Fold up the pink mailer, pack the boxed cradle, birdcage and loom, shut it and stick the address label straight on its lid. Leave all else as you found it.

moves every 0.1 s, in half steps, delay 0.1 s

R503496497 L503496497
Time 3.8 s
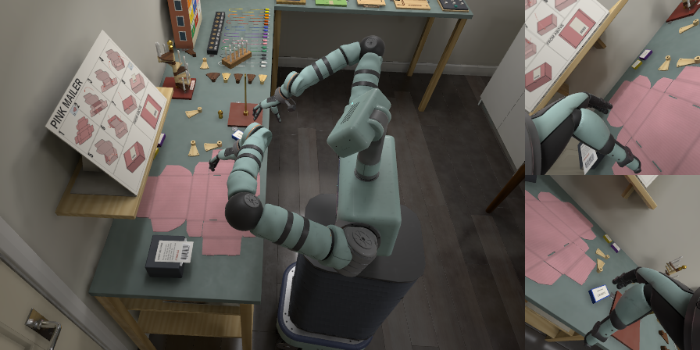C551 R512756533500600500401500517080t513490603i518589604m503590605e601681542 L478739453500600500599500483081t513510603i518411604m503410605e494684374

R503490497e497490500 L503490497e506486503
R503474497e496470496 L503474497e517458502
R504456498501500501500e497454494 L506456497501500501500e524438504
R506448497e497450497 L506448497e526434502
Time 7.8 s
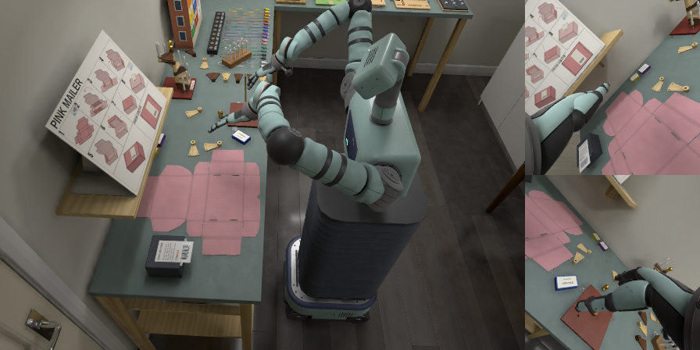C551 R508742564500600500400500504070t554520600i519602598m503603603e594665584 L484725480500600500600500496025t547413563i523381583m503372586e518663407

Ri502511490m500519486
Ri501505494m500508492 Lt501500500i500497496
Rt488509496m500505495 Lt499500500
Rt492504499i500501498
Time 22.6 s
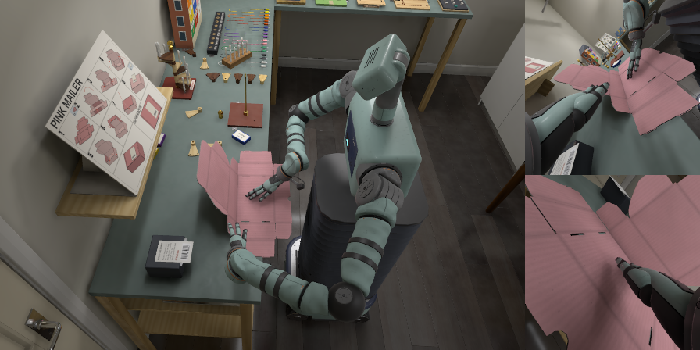C551 R516799469504600501402504481025t547587562i522620582m504631584e546761547 L489773394496598517528518406025t547413563i527379578m504371586e557715332

R496486516510486455500i501500500m501481516 L599518501499490499500i498501502
R496484513510488455500 L597524518
R496488510512488456500m500481516 L595528525503500500500
R495492509513490460500i500501499m499481516 L597528526
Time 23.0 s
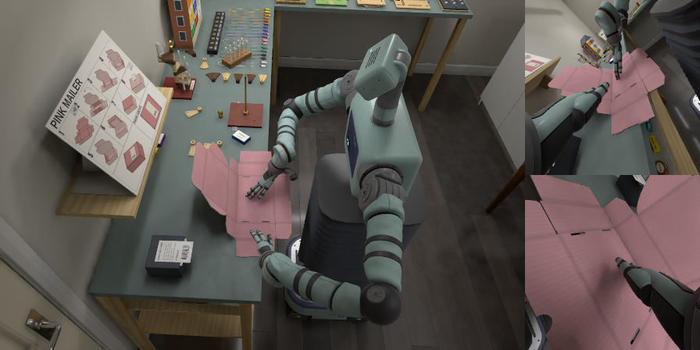C551 R515792471529595510409531471025t547587562i523620582m506629584e536752546 L513778393494599514537515408025t547413563i523380581m504371586e573701327

R499500507509494470500m499481516 L597528526
L594528526
R507512507504498482500m498481516 L580522524503502500500
R507514507m498481516 L563516519
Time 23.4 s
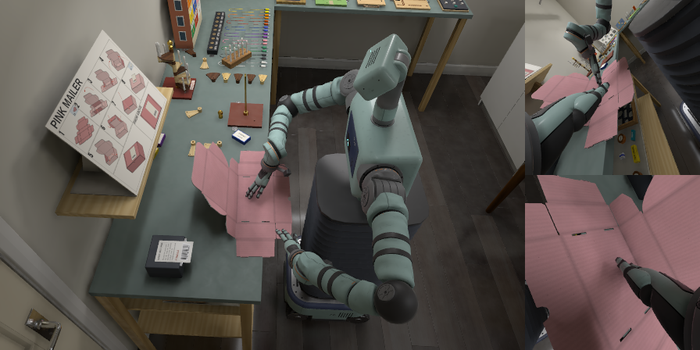C551 R514790472538591514414540469025t547587562i523621581m505629585e533750545 L534785398493599515537517409025t547413563i522380582m504371586e578698327

L538510512501500499500
L513502507
Rm498481517
hold
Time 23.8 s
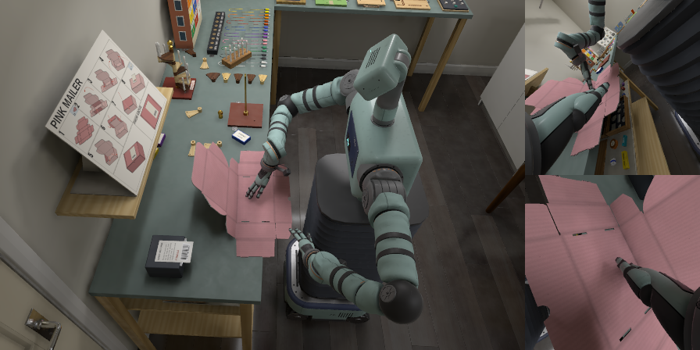C551 R514790472538591515414541469025t547587562i523621581m505629585e534750545 L541787400494598517537518409025t547413563i522380582m504371586e579698327

hold
Rm498482516
Rm498483515
Rm497483515
Rm497482515 Le513512498
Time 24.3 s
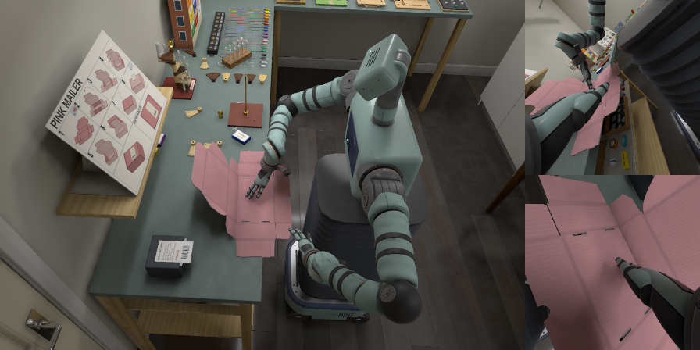C551 R514790472538591515414541469025t547587562i523621581m504629586e534750545 L541787400494598517537518409025t547413563i522380582m504371586e579698327

Le520516497
L500498503e525522497
Le532526495
Rm497483514 L500498503e535532498
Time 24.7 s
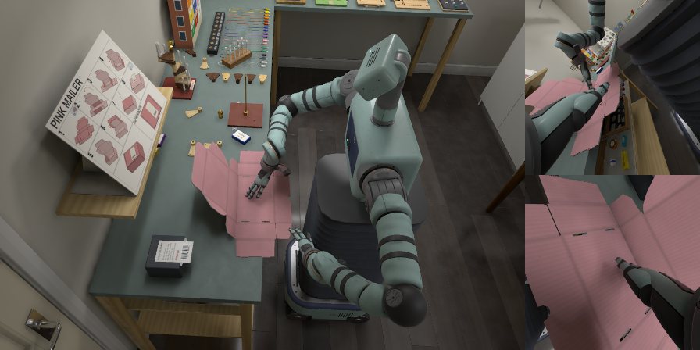C551 R514790472538591515414541469025t547587562i523621581m504629586e534750545 L541787400494598517537518409025t547413563i522380582m504371586e583701326

L516510515500494500500e538542495
L536524535500488500500e557570502
Rm497482514 L546534553501484501500
L547544567503482503500
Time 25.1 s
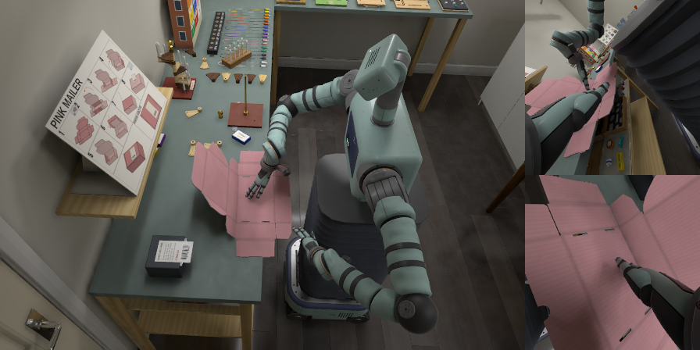C551 R514790472538591515414541468025t547587562i523621581m504629586e534750545 L546791405493598517542518411025t547413563i522380582m504371586e592712326

L537546580504486504500
Rm497481515 L525542593509492505500
R504516507 L515540597511498508500
L509540597511500508500
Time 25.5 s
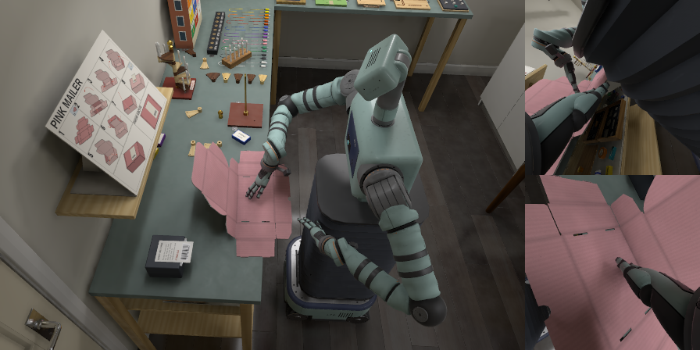C551 R514790472538591515414541469025t547587562i523621581m504629585e534750545 L554801423487597521549524416025t547413563i522380582m504371586e614743339

Rm497481516 L502540590511498505500
R507518507m497481516 L492540581511496505500
L476530566509496505500
L460516545506498503500
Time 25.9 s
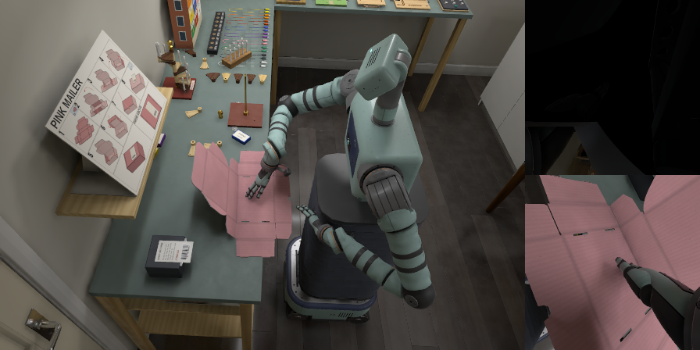C551 R514790472538591514414541468025t547587562i523621581m504629585e534750545 L553810442482594529549534420025t547413563i522380582m504371586e619760356

L454506528
L455498515
Rm497480517 L469486506e483514512
Rm497480517 L487468502e503504508
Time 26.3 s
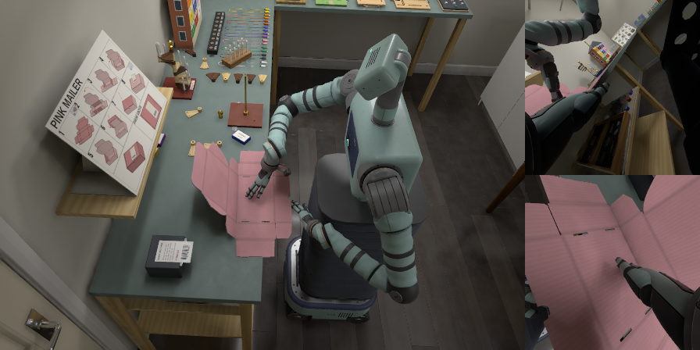C551 R514790472538591514414540468025t547587562i523621581m504629585e534750545 L544811447481594530549535421025t547413563i522380582m505372587e612768363

L492452500499498499500e506502508
L486442503496496496500m498498497e502508516
R504518507 L479440505491490495500e499520535
Rm498480518 L470442508487482490500m497496495e498530559
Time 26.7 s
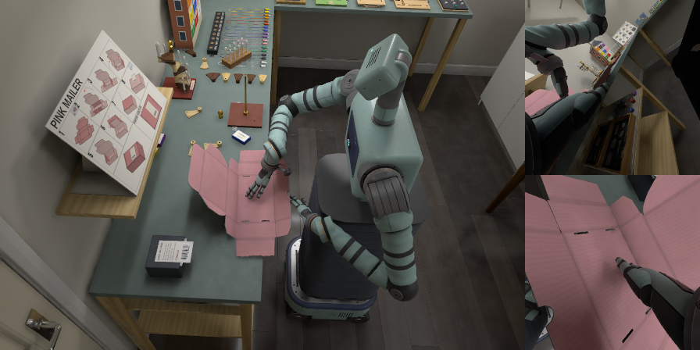C551 R514790472537592514414540468025t547587562i523621581m503629585e534750545 L542800447482595526553531421024t547413563i522380582m505374589e612771367

R503520508505502483500 L463450509484478488500m497495495e486538578
L459460511481476485500m497494494e466540587
R504518507m498479518 L453474508481480482500e448538580
Rm498478518 L446486504483486483500m495491489e428528555
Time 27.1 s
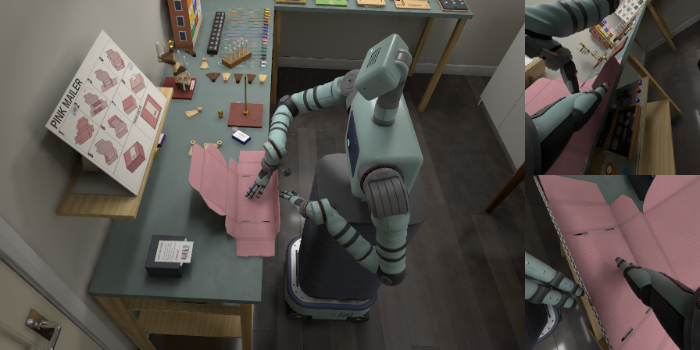C551 R514790472538592514414540469025t547587562i523621581m503629586e534750545 L534793448490599510567514427023t547413563i522380582m508376591e606779384

Rm498477518 L452498501487492488500m494490488e431518528
L466508501493496493500m493493491
Rm498478517 L490502496499504499500m493498497
Rm498480516 L517486491503516503500m492498497
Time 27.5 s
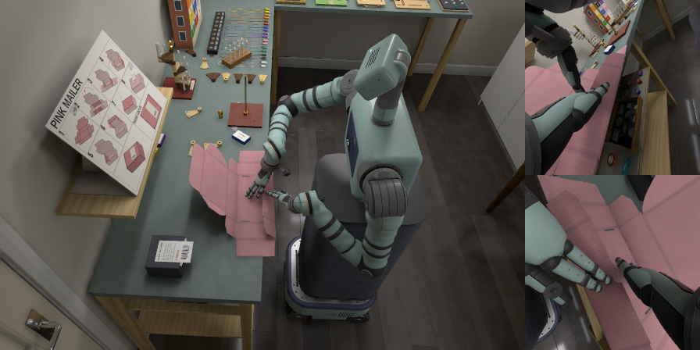C551 R514790472537592514414540469024t547587562i523621581m504628587e534750545 L528793448495600505567507426027t547413563i522380582m506368582e596781387

Rm498481515 L528484485503526503500m492500498
L526492481504532501500m493501499
Rm498481515 L528500465503530500500m495501500
L533504443500528500500
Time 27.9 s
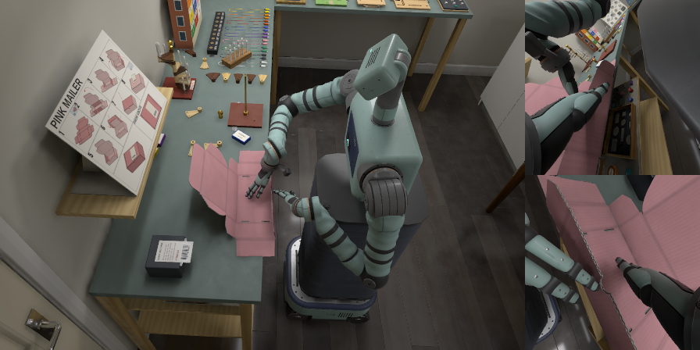C551 R514790472537592514414540469025t547587562i523621581m504629586e534750545 L534791445494599509551510415027t547413563i522380582m500368580e596779378

L535504423500524500500e536450410
L536504410500520497500m500501502e549438411
L528508405497514497500m505502504e546430417
L511510402m505503505e540432430
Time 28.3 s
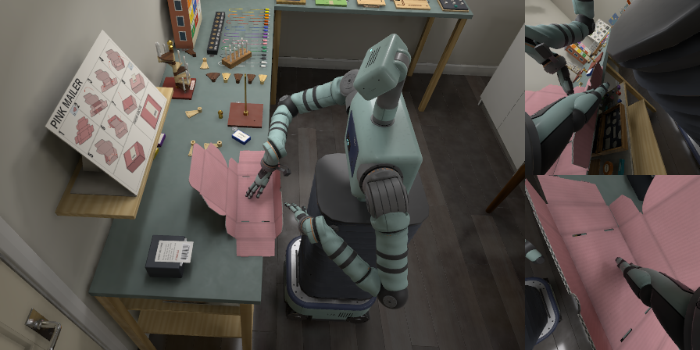C551 R514790472537592514414540469024t547587562i523621581m504628586e534750545 L541792427496599509536510407026t547413563i522380582m498368581e603768359

Rm498482515 L499510405496502499500m505502504e531440447
L495510418494502497500e523452461
L496506446
L498502479
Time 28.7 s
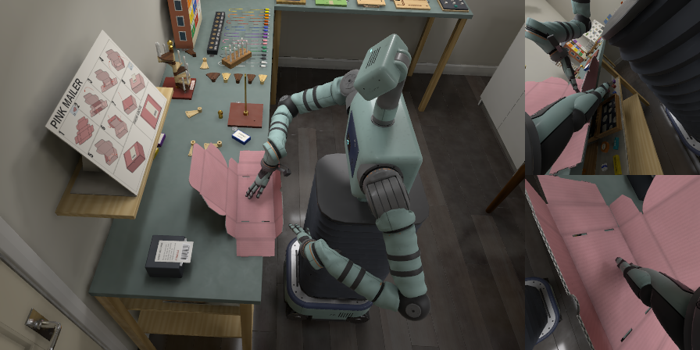C551 R514790472537592514414540469025t547587562i523621581m503629586e534750545 L542795407497600507534508406025t547413563i522380582m504371586e611753345

hold
hold
hold
hold
L497498503
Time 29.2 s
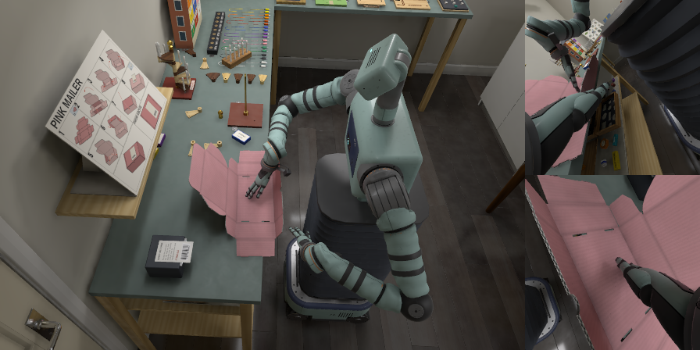C551 R514790472537592514414540469025t547587562i523621581m503629586e534750545 L542795406497600507534507406025t547413563i522380582m504371586e611753345

L496500504
L496500504
hold
hold
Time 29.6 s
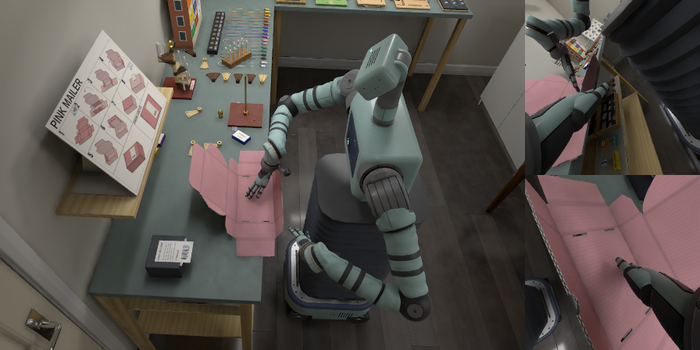C551 R514790472537592514414540469025t547587562i523621581m503629586e534750545 L541795406497600507534507406025t547413563i522380582m504371586e611753345

R507518507505498483500 L486496500499498499500
R506518508m499482515 L472494501
R504518510504496484500m499482515 L452488498494502497500
R506518511504494484500 L436480497487508496500
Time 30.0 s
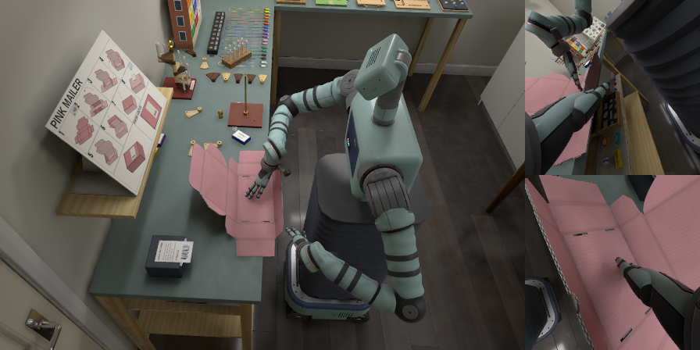C551 R514790472537592515414540468025t547587562i523621581m503629586e534750545 L537794406498600505535506406025t547413563i522380582m504371586e607754345

R505516513505492483500 L429470504481516493500e379490478
R503516514504490484500 L432464513479522493500m499503502e365484487
R503518514504490484500m500482516 L440464522477524495500m498502502e366478499
R503518514504490484500 L448468534476526496500m497500500e373480514
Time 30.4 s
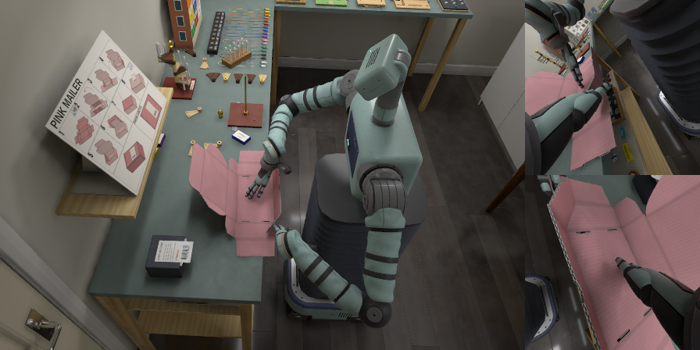C551 R514790473536592516416539462025t547587562i523621581m502629585e535750547 L523788407502600491521490403024t547413563i522380582m506374589e582752341

R503518514505490486500m501482516 L453474543477528498500m497497496
R505518513505490486500 L460482550482530499500m498497497
R505518513505490483500 L471492553483530500500m498497496
R505516513505490483500m501482515 L481498554483530500500m499496495
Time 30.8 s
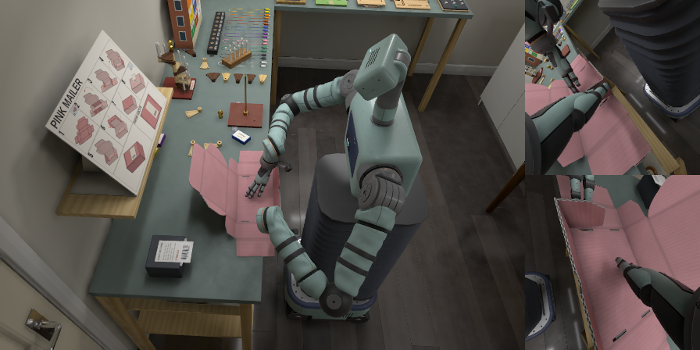C551 R513790475533592519419538456025t547587562i523621581m502629586e536751548 L514784415500596474499474404024t547413563i522380582m503373588e555748346

R505518513505490486500 L500504550487522502500
R505518513505490486500 L515508542493512502500i500499498m501499499
R505518513507490484500m501482515 L519508529497506500500i500498498m501501501
R505516513507488484500m501482515 L514504514i501498498e503514511
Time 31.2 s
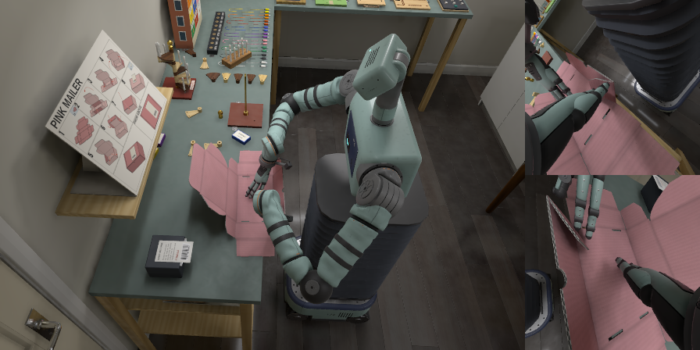C551 R512791477531593520422537449025t547587562i523621581m503629585e537751550 L514786425495594465485465407025t547413563i522380582m503370584e543749356

R505518513508488486500 L493494493
R503518511507490487500 L477486475503496500500i501499499
R503518511507490487500m502481516 L491490458508486500500i501499498
R503516511508488486500 L512496445516476501500
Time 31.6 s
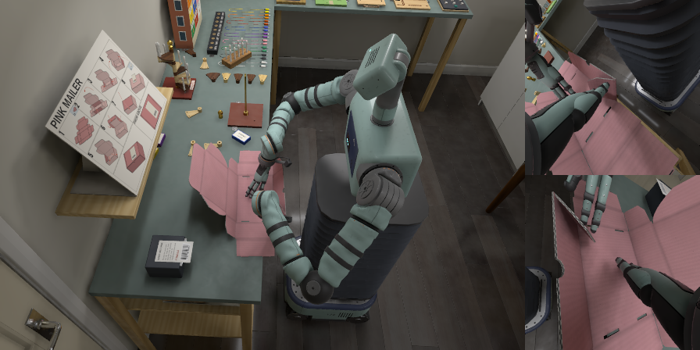C551 R511791478529593522426536444025t547587562i523621581m503629585e538751552 L512784422496594467488467406026t547413563i522378580m503371585e544748355

R504516510508488486500 L524500443518470501500
R504518510508490486500 L521502443517470500500i500499499e588502454
R503518511508490486500 L495502439516480498500e569500469
R502518513507488487500 L465504433514492500500
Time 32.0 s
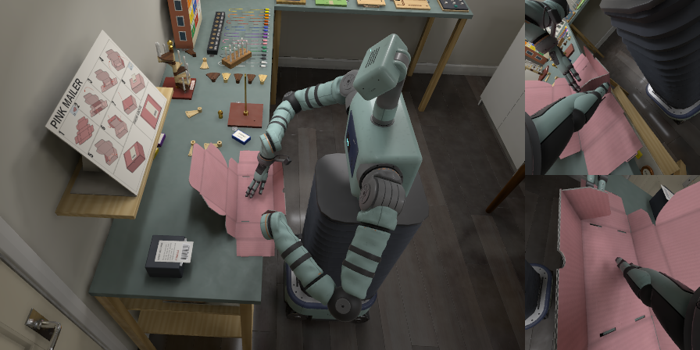C551 R511791479527593524430536438025t547587562i523621581m503629585e539751553 L516785410501598480508480402025t547413563i523379581m503371585e561748343

R502518513507488487500 L438506432511502500500
R502518513510488487500 L421508435508508500500
R502518513510488487500m503482516 L411514448507508501500
R502518513508488489500 L407520464504504501500e446514534
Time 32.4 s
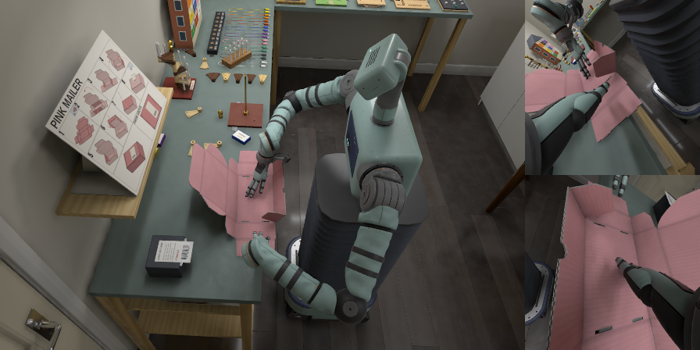C551 R510791481524594525435535432025t547587562i523621581m502629585e540751554 L499788394501600491506491401026t547413563i523378580m503371585e561746342

R502518513510488487500m504482516 L403522477503502503500
R502516513510488487500 L408524486
R502518510508488489500m504482516 L432522516499500501500
R502518510508488489500m503482515 L461516546
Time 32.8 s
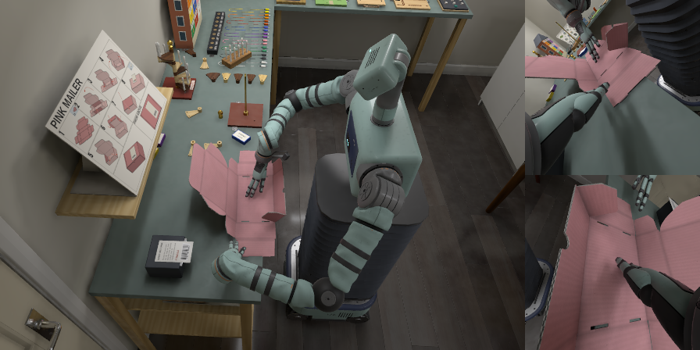C551 R508791482522594526440534428025t547587562i523621581m503629586e540751555 L481793390501600493505493400026t547413563i523378580m503371585e550748350

R503518511510488487500 L497500555499498501500
R503518511511488488500 L528482552499496501500
R503516508511488488500m503482515 L550468537496492502500
R503516508511488488500 L561458531493490499500i499501501
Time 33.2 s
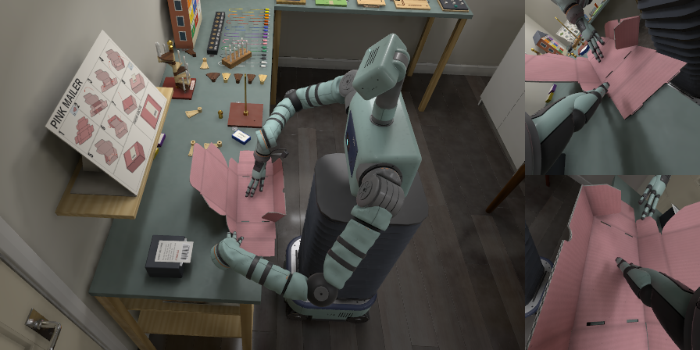C551 R507792483519594527446533423025t547587562i523621581m503629585e541751556 L485791401500600491509491401025t547413563i524378580m502373587e549750352

R502518510511488488500 L559458545490486499500m502498498e518492481
R500518511510488490500m505482515 L549466561490484499500i498501501
R500518511510488490500m506482515 L534482571491484497500m503497498
R500518511510488490500 L519500576493486496500i497502502m504495495
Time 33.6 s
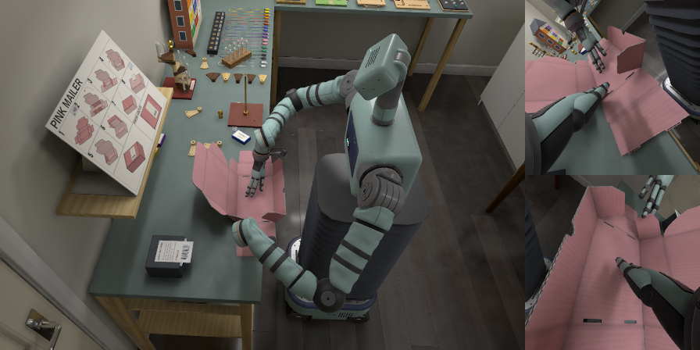C551 R506792484517595527451532419025t547587562i523621581m502629586e541751557 L495784411502599484519484403024t547413563i525377578m500376590e551749349

R500518511511488491500 L502514574493488496500i496504504m505492492
R500518511513486490500m506482515 L486524561493492496500i494506507m505492491
R499516510511486488500 L480520541496496499500i499501502m503496495
R500516508511488491500m506481516 L482514522
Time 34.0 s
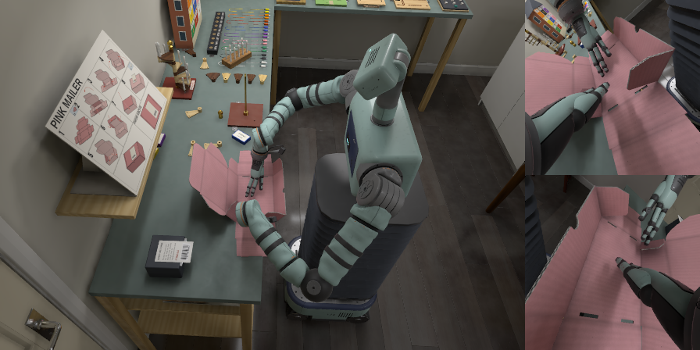C551 R505792485514595528457531415025t547587562i523621581m503629585e541751557 L494788425506598480526479406025t547413563i521381582m505370585e544751357

R503518508513488493500 L501498499i501499499e504508504
R503516508511488491500 L519482477501502501500m499500499
R502516507511486491500e490502485 L514478447504506501500m499500500
R502516507513486493500 L504482424507512501500m498501501
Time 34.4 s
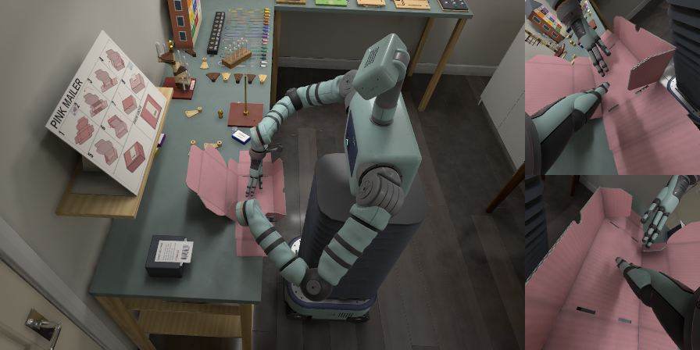C551 R503792486511595528463530412025t547587562i523621581m504629585e542750558 L495787423505598480526480406026t547413563i522380581m506369583e544752358

R502516507513488493500m505481516 L504486412510514501500
R500516508513488493500 L512488409511510503500m498502503
R500518508513486493500 L535494414511502503500e577490449
R500518508513486493500 L559500424514494503500e599496454
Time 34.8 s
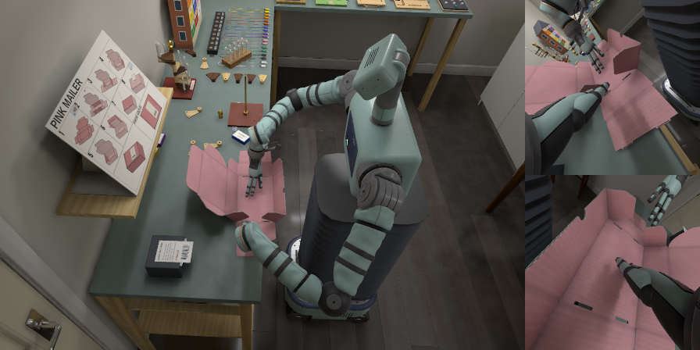C551 R502793487508595528469530410025t547587562i523621581m503629585e542751557 L497784404502599488518488402026t547413563i522380581m504370584e554747346

R500518508513486493500 L580514449516484504500e621506464
R499516507513486493500 L594528477514474505500e637516482
R500518508513488493500 L599534495514470505500e646526504
R500518508514488494500m506481516 L599534504517468505500
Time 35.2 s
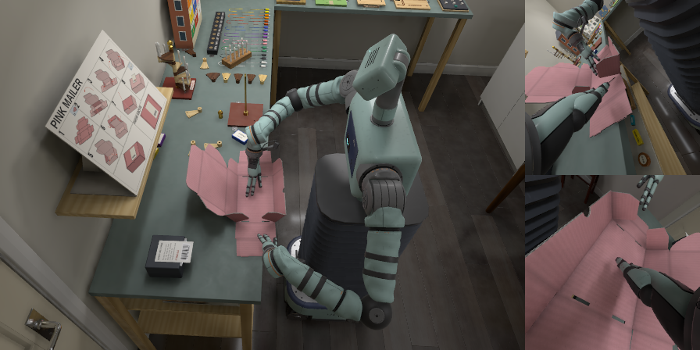C551 R500793487506596528476529407025t547587562i523621581m503629585e542751557 L515789395498600500532501405025t547413563i522379581m504371586e581749338

R502518507514488494500 L598536508517468505500
R502518507513488493500 L594534509516470507500
L575526508511476505500e621506558
R503516506514494494500m507481517 L551518505507482501500e582502548
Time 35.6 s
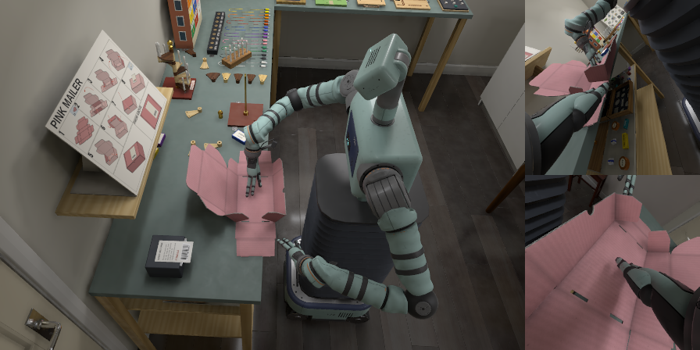C551 R499793488504596527482528406025t547587562i523621581m503629585e541751557 L538797397491599512555516418025t547413563i522379581m504371586e621753350

R503516506 L526510502
L506502503500498500500
Rm507482516 L499498501500500500500
Rm507481516
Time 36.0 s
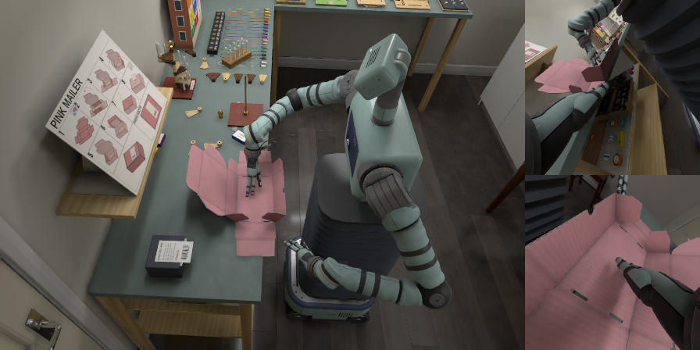C551 R499793488504596528482528406025t547587562i523621581m503629586e541751557 L541798397490599513558517420025t547413563i522379581m504371586e626753353

Rm507482515 L499500501
L497510509503496503500
L495522514507492504500
L491540527511484508500
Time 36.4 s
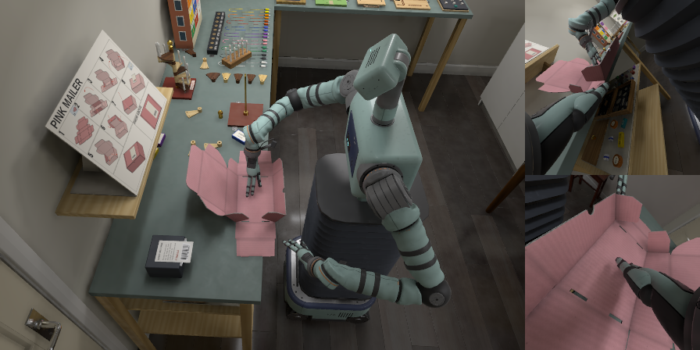C551 R499793488504596527482528406025t547587562i523621581m503629586e541751557 L540800398488598515560519422025t547413563i522379581m504371586e627754355

L484554537513478512500
L474544542510482510500e507546576
Rm507482514 L465524539506488506500
Rm507482514 L467500529
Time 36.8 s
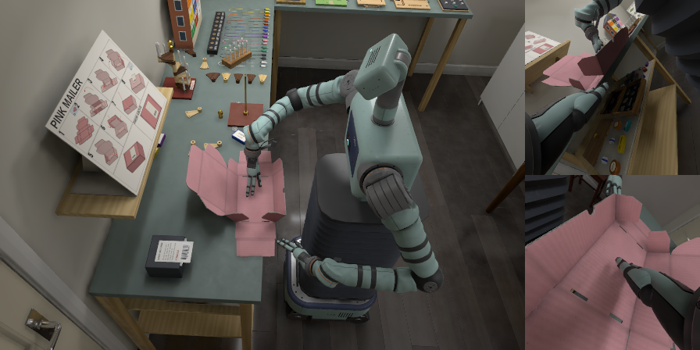C551 R499793488504596527482528406025t547587562i523621581m503629586e541751557 L536810406479595521567530432025t547413563i522379581m504371586e630762369

L472482518
Rm507481515 L472464501499508499500m500502502
L469450489499516499500m500502502
Rm507480516 L466438475497526497500e430486419
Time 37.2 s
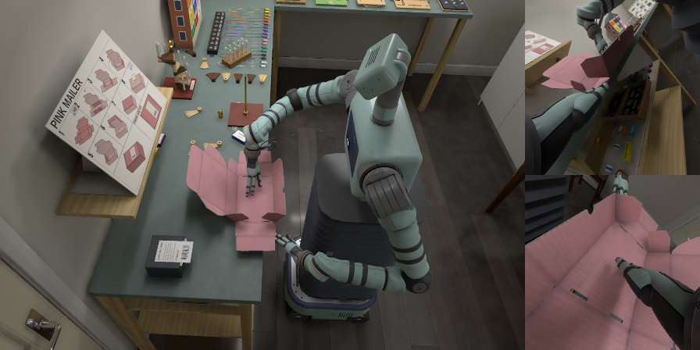C551 R499793488504596528482528406025t547587562i523621581m504629585e541751557 L529805409480596521565529430024t547413563i523380582m504373588e624767370

L464428468494532494500m499498497e416470406
Rm507480516 L460430487493534493500e401466413
L459436514490534493500m500498498e388470434
Rm506480516 L460446536487534493500m500499499
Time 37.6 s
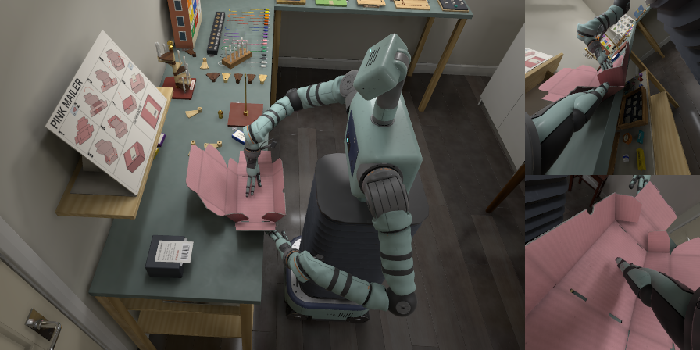C551 R499793488504596528482528406024t547587562i523621581m504628586e541751557 L520789406490598519545521413024t547413563i522381583m503372586e599760348

L460452553484530493500i500497497
L466466567479522491500
Rm506480517 L470482574471516489500i501500500
L470494569467514491500i500501501m500498497e372492535
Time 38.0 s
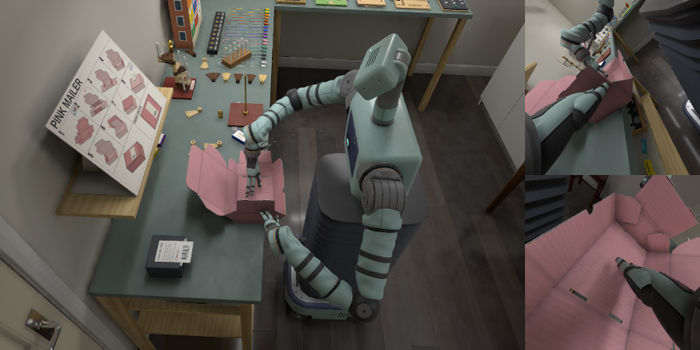C551 R499793488504596527482528406024t547587562i523621581m504628586e541751557 L514783417498600506530506405025t547413563i522378580m504372587e576756345

L470504560469512492500
Rm506481516 L470514552470514494500m497497496
Rm507483514 L471526544472516492500m495497497
Rm508483514 L474524533479514493500m494498499
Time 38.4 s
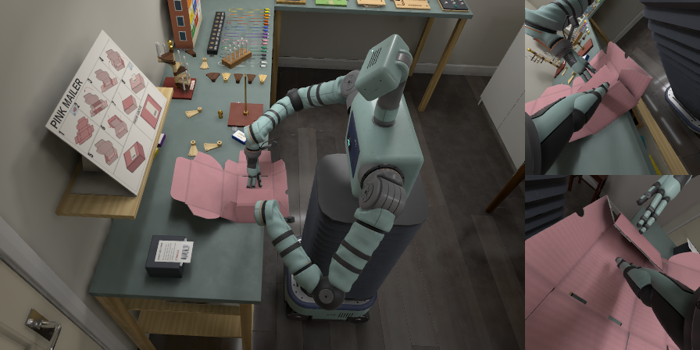C551 R499793488503596527482528406024t547587562i523621581m502627588e541751557 L507784428503598482517482403027t547413563i522379581m506368581e548753356

L485516516486510497500m495500500
Rm508483514 L504492493497496500500m496500501
Rm507483514 L524466475504482501500i500503503m497502503
Rm506483514 L536446465509476503500i500503504
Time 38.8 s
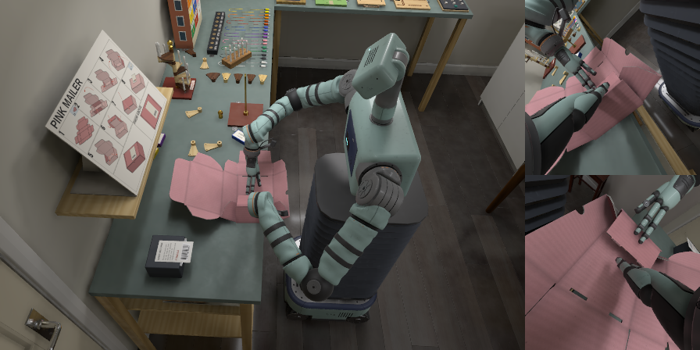C551 R499793488504596527482527405025t547587562i523621581m505629586e541751557 L507782429503598480519480404029t547413563i522378580m502366579e546751355

L537436461510474501500m499506507e536472448
Rm506482514 L522434454508482500500i500500501m501506507
Rm506483514 L506432450501490499500i500500499m501505505
Rm506483514 L501424467491492495500m502502502
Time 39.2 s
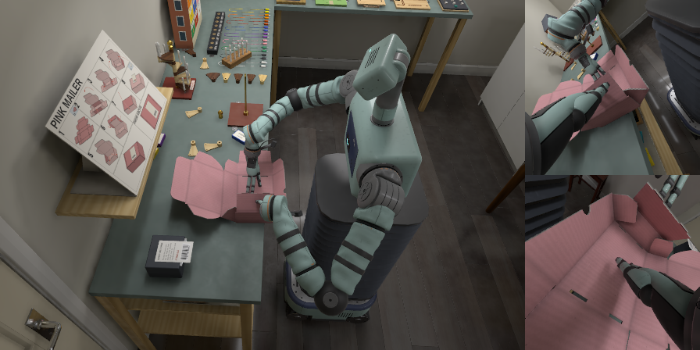C551 R499793488504596527482528406024t547587562i523621581m504628586e541751557 L512768419504599486532485407025t547413563i523379582m501373587e552742344

L500424494481488490500i500499498m502499499
L498458528477482489500i500498498
L500500558477476489500e415476557
L499530574481474490500e422506575
